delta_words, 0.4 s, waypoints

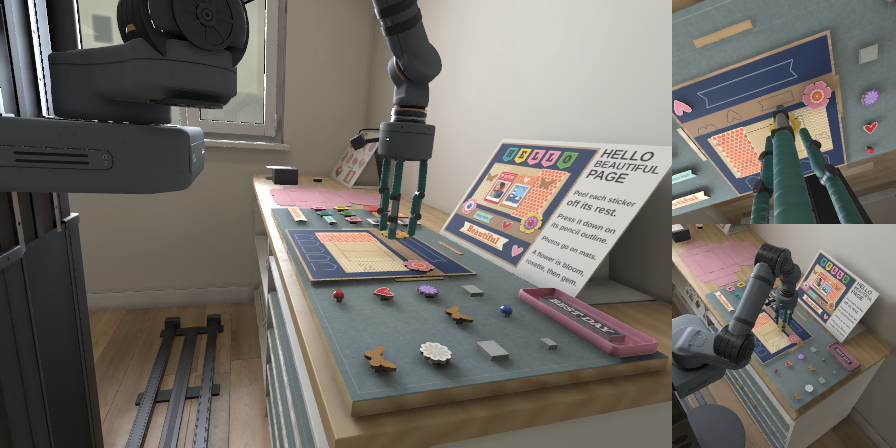R 129 173 682, -1 100 0, 64 0 -77, 50. Base. Camera 251, 2 25 97, 100 -7 0

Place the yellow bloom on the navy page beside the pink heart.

R left 25 down 1 away 110 ccw 39 close 4 B500500500
